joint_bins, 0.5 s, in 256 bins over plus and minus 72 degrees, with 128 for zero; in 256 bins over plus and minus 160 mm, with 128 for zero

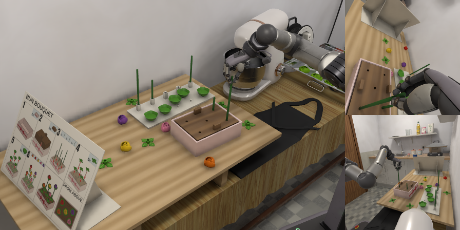R joints 141 103 68 130 -111 -96 50, 380 -359 371, 0 0 -100, 89 -46 0, 0, tips 12 33 104, 20 46 105, 5 44 105, -8 35 51. Torso joints 700. Base. Camera 1140 714 1167, -35 -72 -59, -91 42 2

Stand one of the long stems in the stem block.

127 129 127 128 127 129 128 0 127 128 128 128 128 128 128 128 128 128 128 128 128 128 128 128
